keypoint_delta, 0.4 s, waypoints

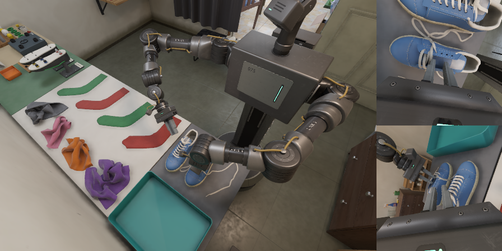R -101 731 461, 41 53 -74, -78 63 2, 14. L 31 820 334, 5 95 31, 56 -29 78, 20. Base. Camera 920, -4 83 56, 100 4 0

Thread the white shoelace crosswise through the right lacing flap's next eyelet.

R500500500 L497513496503499503497501496 B500500500
